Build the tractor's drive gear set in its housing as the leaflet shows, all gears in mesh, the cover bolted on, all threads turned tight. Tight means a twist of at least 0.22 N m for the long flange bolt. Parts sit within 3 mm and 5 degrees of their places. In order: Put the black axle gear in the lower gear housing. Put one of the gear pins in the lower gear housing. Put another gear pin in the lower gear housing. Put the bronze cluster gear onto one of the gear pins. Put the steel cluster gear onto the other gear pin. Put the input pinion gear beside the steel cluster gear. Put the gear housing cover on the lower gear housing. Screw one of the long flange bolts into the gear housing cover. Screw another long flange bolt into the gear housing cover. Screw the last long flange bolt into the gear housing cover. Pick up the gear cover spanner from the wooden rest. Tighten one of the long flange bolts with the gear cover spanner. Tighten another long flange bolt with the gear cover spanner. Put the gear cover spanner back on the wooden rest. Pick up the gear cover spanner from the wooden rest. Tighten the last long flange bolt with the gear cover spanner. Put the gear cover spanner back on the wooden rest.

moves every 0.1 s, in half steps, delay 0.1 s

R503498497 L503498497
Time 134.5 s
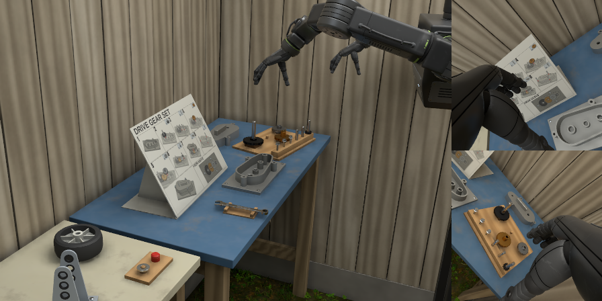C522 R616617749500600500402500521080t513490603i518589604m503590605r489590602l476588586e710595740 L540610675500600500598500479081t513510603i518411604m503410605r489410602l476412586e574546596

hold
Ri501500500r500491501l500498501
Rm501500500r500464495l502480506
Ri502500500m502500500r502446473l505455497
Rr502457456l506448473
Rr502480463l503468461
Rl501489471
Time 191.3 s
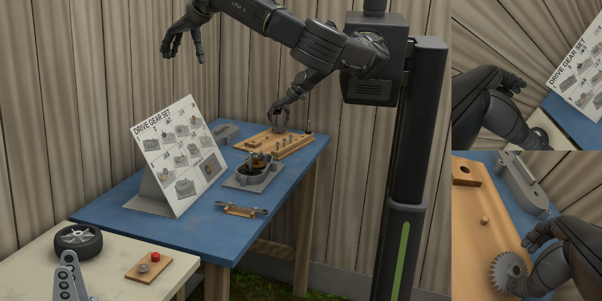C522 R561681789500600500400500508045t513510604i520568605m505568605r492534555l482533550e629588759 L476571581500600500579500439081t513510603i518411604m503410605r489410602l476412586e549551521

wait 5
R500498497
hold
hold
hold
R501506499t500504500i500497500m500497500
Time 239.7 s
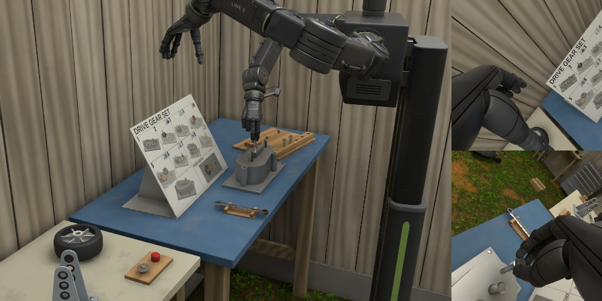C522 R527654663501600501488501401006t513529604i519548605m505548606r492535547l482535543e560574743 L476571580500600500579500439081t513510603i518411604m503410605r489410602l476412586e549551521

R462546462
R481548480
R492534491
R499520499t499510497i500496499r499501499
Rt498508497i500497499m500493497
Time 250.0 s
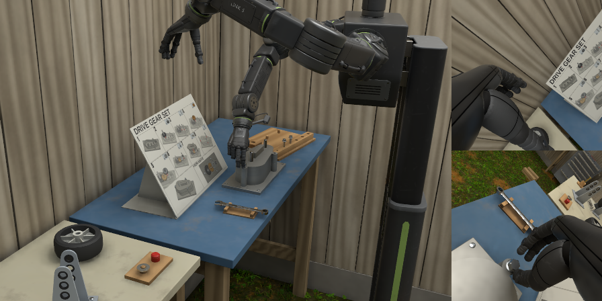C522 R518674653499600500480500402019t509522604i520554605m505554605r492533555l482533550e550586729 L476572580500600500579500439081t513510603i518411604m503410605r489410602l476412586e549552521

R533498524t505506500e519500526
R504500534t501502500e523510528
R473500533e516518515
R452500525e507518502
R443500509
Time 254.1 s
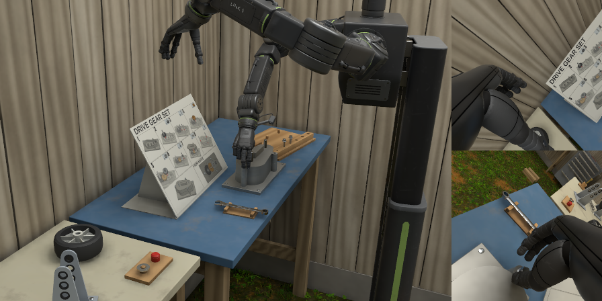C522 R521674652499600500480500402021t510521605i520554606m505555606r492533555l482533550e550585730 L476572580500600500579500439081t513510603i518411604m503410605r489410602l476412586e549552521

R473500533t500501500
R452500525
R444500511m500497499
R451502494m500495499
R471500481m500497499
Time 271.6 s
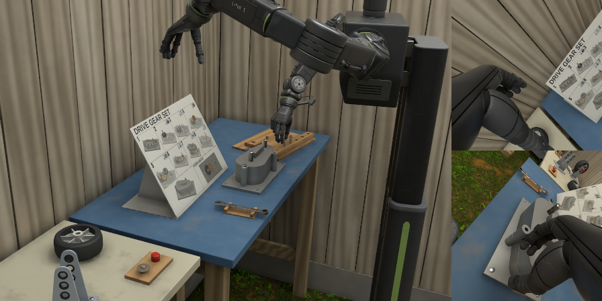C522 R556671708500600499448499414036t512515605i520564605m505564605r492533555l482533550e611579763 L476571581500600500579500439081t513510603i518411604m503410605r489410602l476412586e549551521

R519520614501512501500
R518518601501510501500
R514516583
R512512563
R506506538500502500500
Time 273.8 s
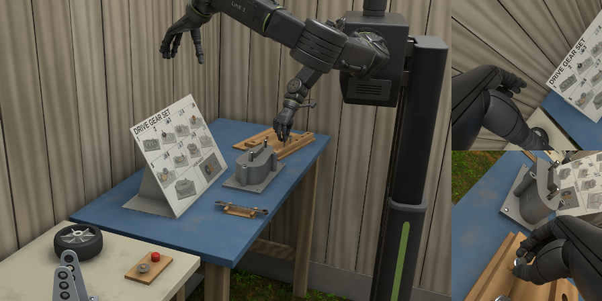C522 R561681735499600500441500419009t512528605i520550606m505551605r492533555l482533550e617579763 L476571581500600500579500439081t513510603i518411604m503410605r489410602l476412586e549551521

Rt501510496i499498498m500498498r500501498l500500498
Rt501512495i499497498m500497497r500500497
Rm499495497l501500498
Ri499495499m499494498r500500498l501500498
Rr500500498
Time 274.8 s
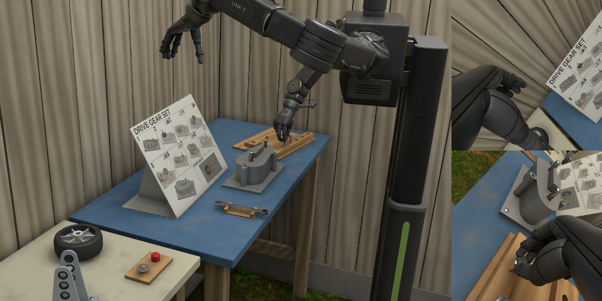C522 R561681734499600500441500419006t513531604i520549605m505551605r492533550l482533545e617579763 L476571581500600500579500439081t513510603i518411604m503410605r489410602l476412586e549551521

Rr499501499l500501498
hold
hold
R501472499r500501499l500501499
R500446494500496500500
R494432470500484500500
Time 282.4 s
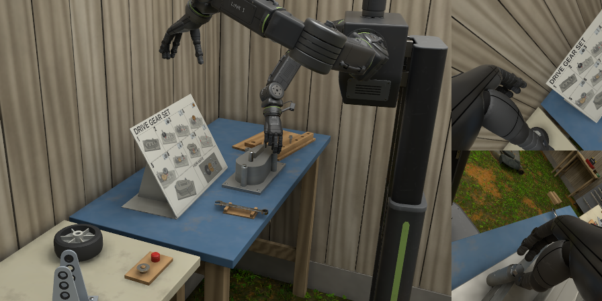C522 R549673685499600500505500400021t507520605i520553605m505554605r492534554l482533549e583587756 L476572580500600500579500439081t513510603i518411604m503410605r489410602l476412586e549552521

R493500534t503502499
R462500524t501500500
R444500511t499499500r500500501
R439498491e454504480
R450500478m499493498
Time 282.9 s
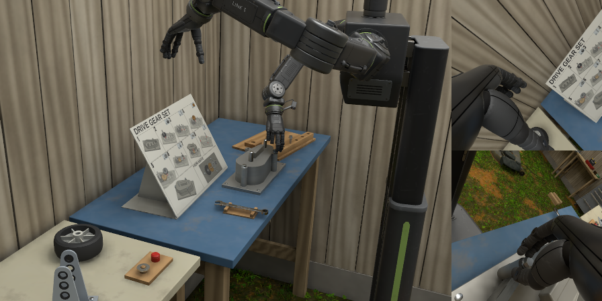C522 R548673690500600499506499400019t514525604i520553605m506560606r492534555l482533550e586587757 L476571580500600500579500439081t513510603i518411604m503410605r489410602l476412586e549552521

R476500471m500495499
R507500469m500499500
R540498476
R561498489
R562498508
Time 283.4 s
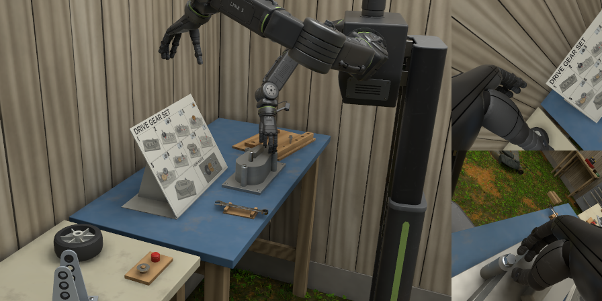C522 R543673686500600500505500400016t513524604i520554605m505553605r492534556l482533550e580587754 L475572581500600500579500439081t513510603i518411604m503410605r489410602l476412586e549551521

R553500522t505503500
R523500531t504506500
R492500532t501502500
R462500524
R446500509e465502486
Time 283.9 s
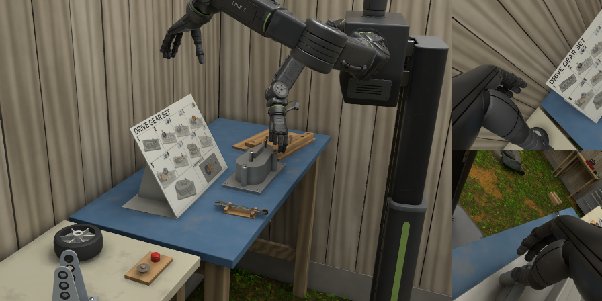C522 R552673689500600500505500400016t513525604i520554605m505554605r492534556l482533550e587586757 L476571580500600500579500439081t513510603i518411604m503410605r489410602l476412586e549551521

R441500492
R450502481m499493498
R477500472m500496499
R510500469m500499500
R540498476
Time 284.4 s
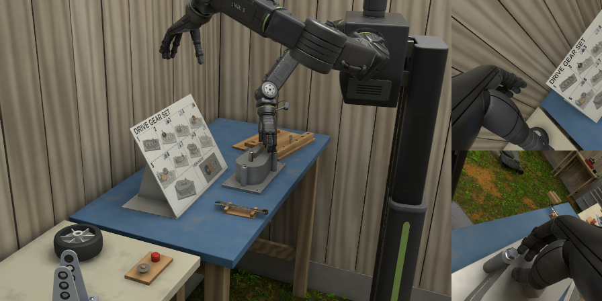C522 R542674688500600500505500400016t513525604i520554605m505553605r492534556l482533550e580587754 L476572580500600500579500439081t513510603i518411604m503410605r489410602l476412586e549551521

R560496488m500501500
R561498506
R553500522
R526500531t506506499
R493500534t502502500
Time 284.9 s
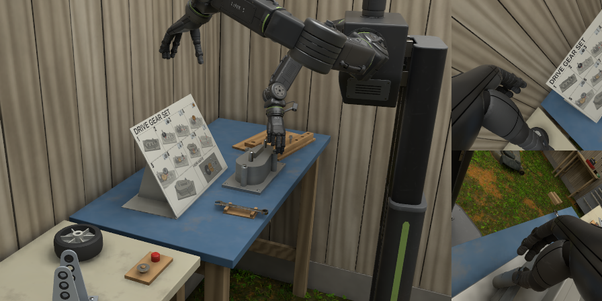C522 R551673686500600500505500400018t511523605i520554605m505554605r492534556l482533550e585586756 L476571581500600500579500439081t513510603i518411604m503410605r489410602l476412586e549552521

R462500524t500501500e485496495
R443500509e466500487
R441498492t499500500
R450500478m499493499
R477500472
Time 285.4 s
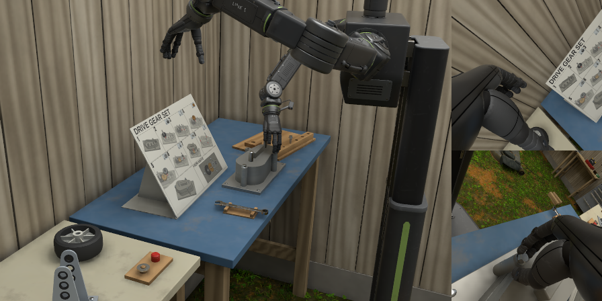C522 R546673689500600499506499400019t513525604i521557606m505557606r492534556l482533550e583586756 L476571580500600500579500439081t513510603i518411604m503410605r489410602l476412586e549551521

R508500471m500499500
R540498476
R560498488
R562498508
R553500522t506502500
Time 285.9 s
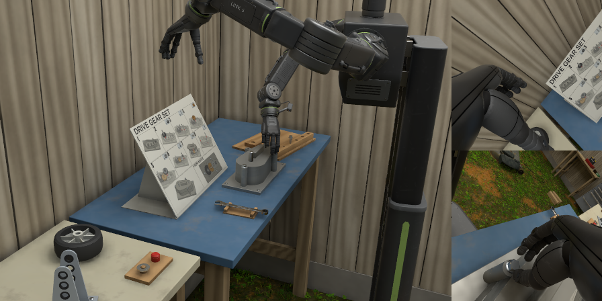C522 R546674685499600500505500400018t508523604i520554605m505554605r492534556l482533550e581587755 L476572580500600500579500439081t513510603i518411604m503410605r489410602l476412586e549552521

R526500531t508506500
R493500534t503502500
R462500524t500501500e485496495
R443500509t499500500e465500486
R441500492
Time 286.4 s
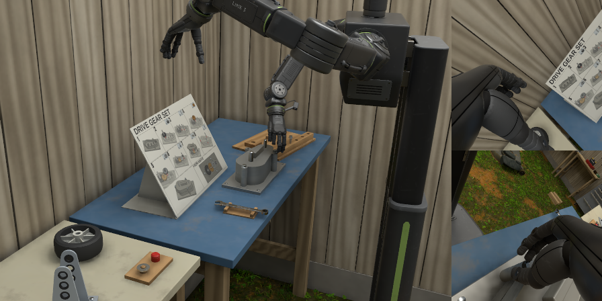C522 R551674690500600499505499400017t514525605i520554605m506556606r492534556l482533550e586586757 L476571581500600500579500439081t513510603i518411604m503410605r489410602l476412586e549552521

R447502481
R464500482m499495499
Rm500499500
hold
hold
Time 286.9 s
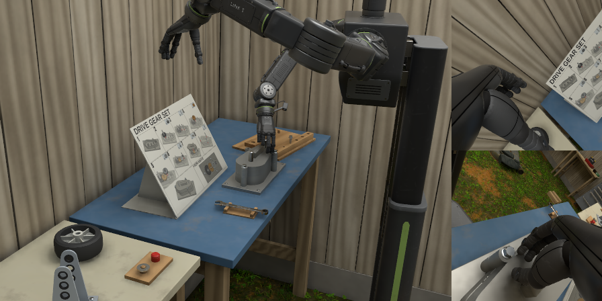C522 R541674687500600500505500400016t513525605i520554605m505553605r492534556l482533550e579587754 L475572581500600500579500439081t513510603i518411604m503410605r489410602l476412586e549551521

hold
hold
R510500490
R523500481
R545498480
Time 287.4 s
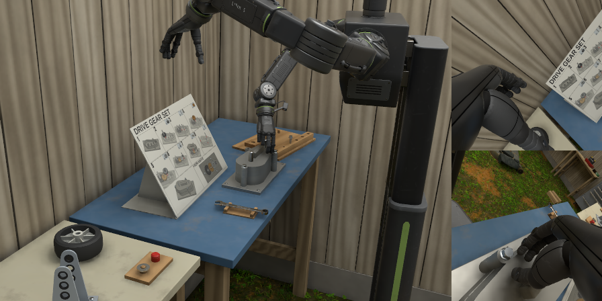C522 R542674687500600500505500400016t513525605i520554605m505554605r492534556l482533550e579587754 L476571580500600500579500439081t513510603i518411604m503410605r489410602l476412586e549551521

R560498491
R559498508
R553500522
R529500531t507505499
R495500532
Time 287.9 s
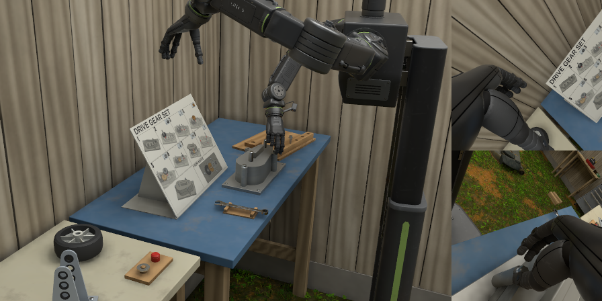C522 R550674686500600500505500400018t511522605i520554605m505554605r492534556l482533550e584586756 L476572581500600500579500439081t513510603i518411604m503410605r489410602l476412586e549552521

R462500524t501501500
R444500511e469502488
R439500494t499500500
R451502480m499494498
R476500471
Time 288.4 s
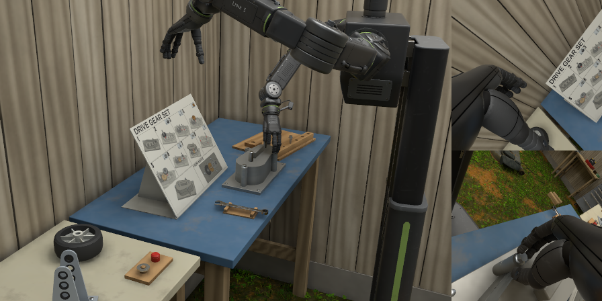C522 R546674689500600499506499400019t513525604i521557606m506557606r492534556l482533550e582586756 L476571580500600500579500439081t513510603i518411604m503410605r489410602l476412586e549551521

R510500469
R540498476
R561498489
R561498506
R553500522t505501500
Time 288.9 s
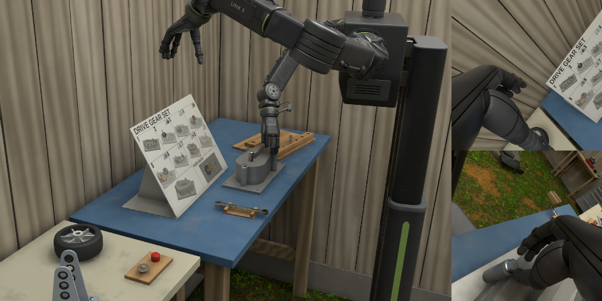C522 R546674685499600500505500400017t508524604i520554605m505554605r492534556l482533550e580586755 L476572580500600500579500439081t513510603i518411604m503410605r489410602l476412586e549552521

R526500531t509505500e525490512
R495500532t503503500
R464500523t500501500
R446500509
R439500494
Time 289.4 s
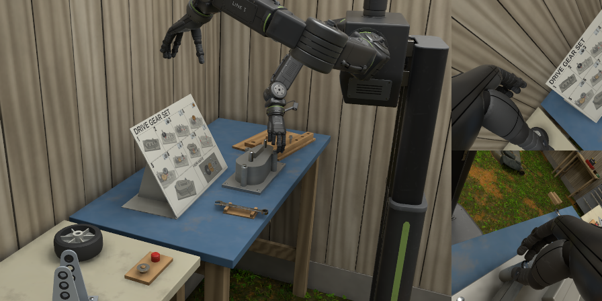C522 R551674689500600500505500400017t514525604i520554605m505555605r492534556l482533550e585585757 L476571581500600500579500439081t513510603i518411604m503410605r489410602l476412586e549551521

R451502480m499494499
R477500472
R510498469
R542498477m500501500
R560498488
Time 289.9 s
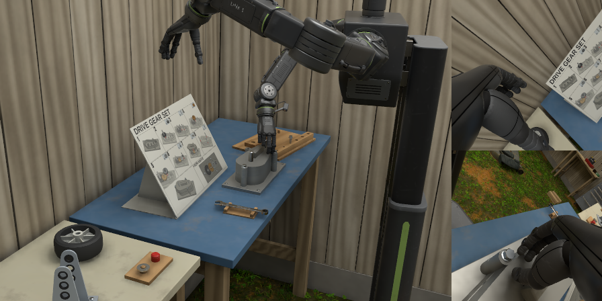C522 R542674686500600500505500400016t513525604i520554605m505553605r492534556l482533550e579586754 L475572581500600500579500439081t513510603i518411604m503410605r489410602l476412586e549551521

R559498508e529488517
R552500523
R526500531t508505500
R495498532t503503500
R464500523t500501500
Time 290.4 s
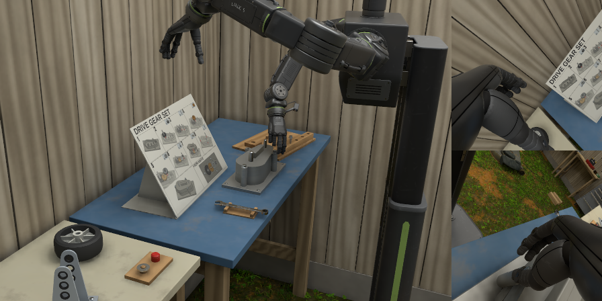C522 R552674687499600500505500400017t512524604i520554605m505554605r492534556l482533550e584585757 L476571581500600500579500439081t513510603i518411604m503410605r489410602l476412586e549552521

R445500508
R441500492m500496499
R451502480
R477500472
R510500469
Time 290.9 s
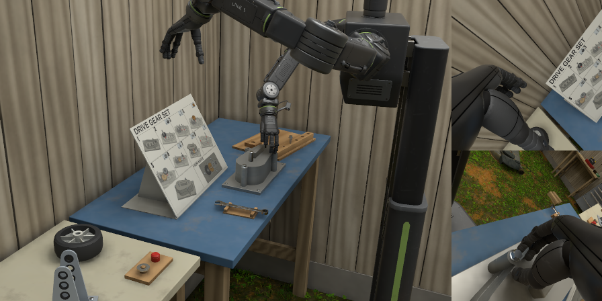C522 R543674688500600500506500400018t513525604i521557606m506554605r492534556l482533550e580586755 L476571580500600500579500439081t513510603i518411604m503410605r489410602l476412586e549551521

R540498476e499492501
R560498488
R561498509m500501500
R552500523t505501500
R526500531t508505500
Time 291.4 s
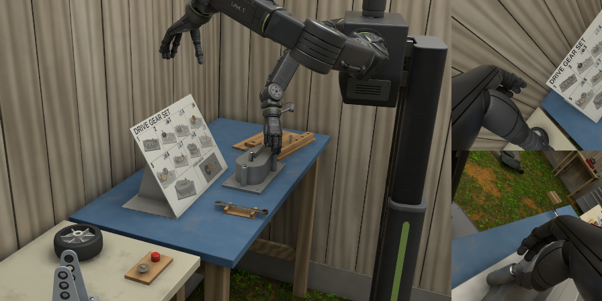C522 R547674685499600500505500400019t506522604i520554605m506554605r492534556l482533550e580585755 L476572580500600500579500439081t513510603i518411604m503410605r489410602l476412586e549552521

R496500531
R464500523t501501500
R446500509t499500500
R441500492t499500500m499497500
R451502480m499494499
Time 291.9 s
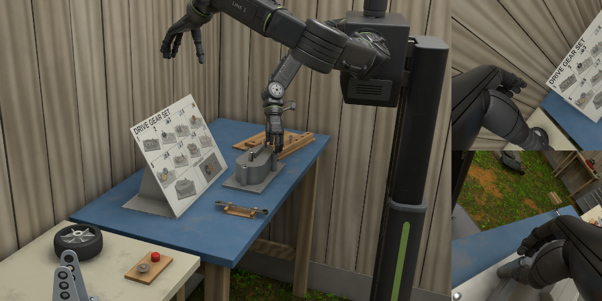C522 R548674690500600499506499400019t513525605i520554605m506560606r492534556l482533550e583585756 L476571580500600500579500439081t513510603i518411604m503410605r489410602l476412586e549551521

R477500472e461498482
R510500469e476494489
R542498477e497492500
R558496489
R559498508
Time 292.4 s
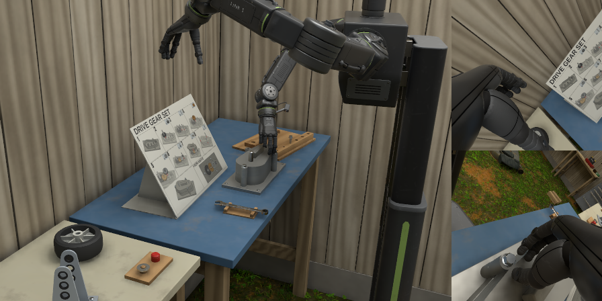C522 R543674686500600500505500400016t513525605i520554605m505554605r492534556l482533550e578585754 L475572581500600500579500439081t513510603i518411604m503410605r489410602l476412586e549551521

R552500523t505502500
R526500531t508505499
R495500532t503503499
R464500523t500501500
R446500509t499500500
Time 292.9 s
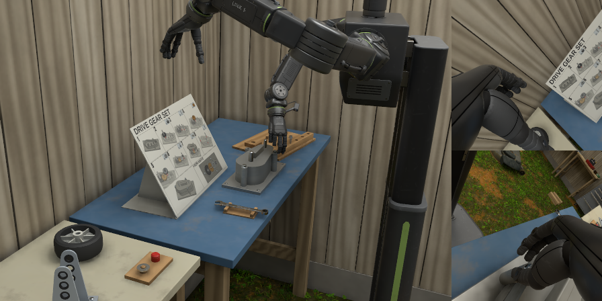C522 R552674688499600500505500400016t513525604i520554605m505554605r492534556l482533550e584584757 L476571581500600500579500439081t513510603i518411604m503410605r489410602l476412586e549552521

R439500494
R447502481
R462500483
R483498488
hold
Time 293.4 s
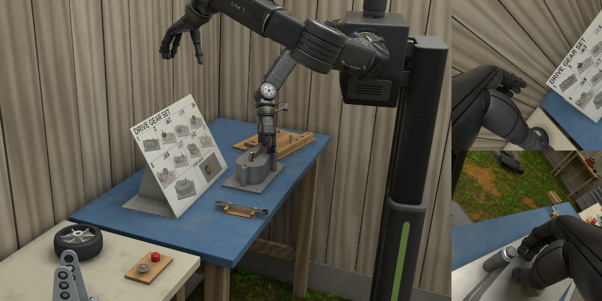C522 R542674688500600500506500400016t513525604i520554605m505554605r492534556l482533550e578586754 L476572580500600500579500439081t513510603i518411604m503410605r489410602l476412586e549551521

hold
hold
hold
R515500489
R528502480e493492498
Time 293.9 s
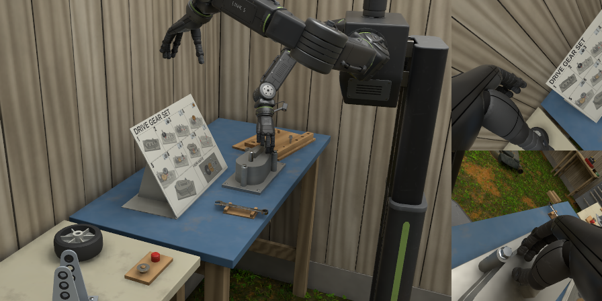C522 R541674687500600500505500400016t513525604i520554605m505554605r492534556l482533550e578586753 L476571580500600500579500439081t513510603i518411604m503410605r489410602l476412586e549552521

R549500482
R560498491
R561498509
R553500522
R529500531t509505500
